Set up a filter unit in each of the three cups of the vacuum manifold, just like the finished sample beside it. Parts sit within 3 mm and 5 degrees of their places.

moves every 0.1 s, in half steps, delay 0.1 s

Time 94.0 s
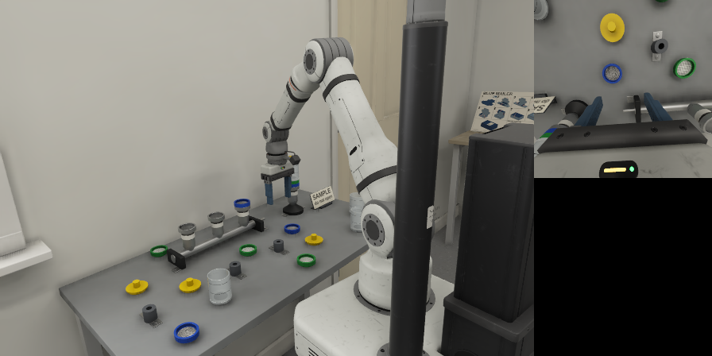C517 R504619555499600500428499431075e533506486

R538578498
R516564499
R504544499
R502526499
R500516500
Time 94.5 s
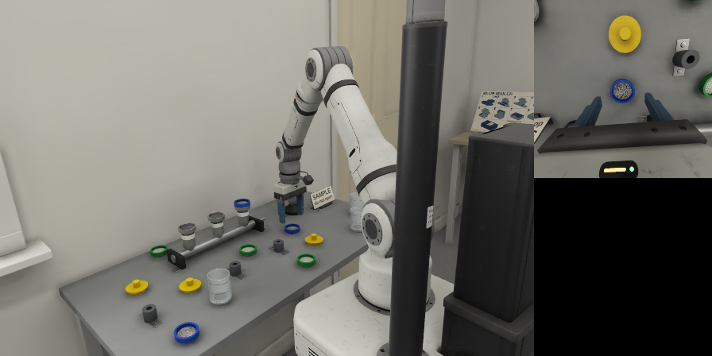C517 R512635555499600500428500431078e535511492

hold
hold
hold
R500510500
R501524502500500500491
R501536502
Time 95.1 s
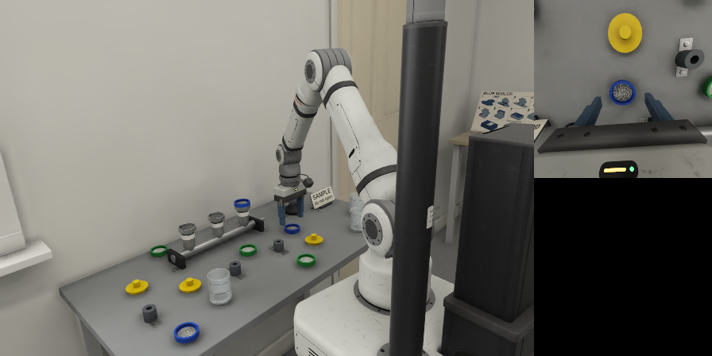C517 R512638555500600500428500431078e534513495

R501538502
R500528500
R500514500
hold
hold
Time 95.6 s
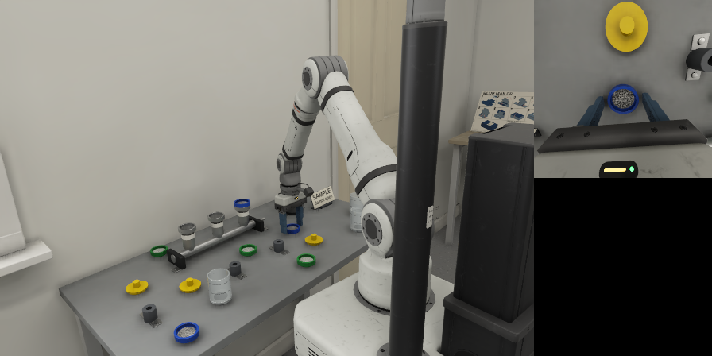C517 R512644555500600500428500431069e533516498

R500500500500500500460
R500500500500500500460
R500500500500500500460
R500500500500500500460
R500500500500500500490
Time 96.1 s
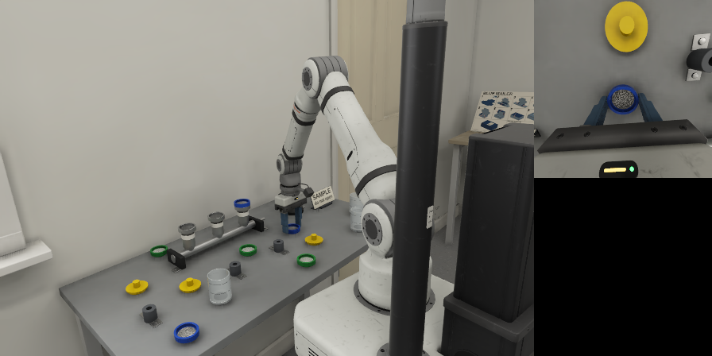C517 R512644555500600500428500431054e533516498

R500500500500500500490
R499496498500500500490
R499482498
R495462496
R481438486
R462422473
